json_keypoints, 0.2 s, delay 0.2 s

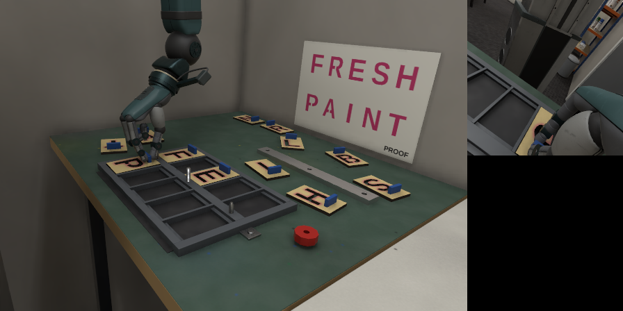R 290 -169 32, -12 -13 -98, -71 71 -1, 0, tips 16 35 124, 16 53 125, 6 45 63. Base. Camera -320 -415 285, 93 11 -36, 14 -99 5
{"arm": {"points": [304.6, -153.0, 149.9, 296.9, -175.8, 31.9, 282.7, -161.6, 31.8], "thumb": [16.0, 35.2, 123.6], "index": [16.5, 52.9, 125.2], "middle": [6.4, 44.5, 63.1]}, "base": [0.0, 0.0, 0.000]}

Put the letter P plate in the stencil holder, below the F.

{"arm": {"points": [304.6, -153.1, 150.0, 298.5, -177.5, 32.0, 281.3, -160.4, 31.9], "thumb": [15.9, 31.6, 123.6], "index": [15.9, 56.4, 125.2], "middle": [6.4, 44.6, 63.0]}}
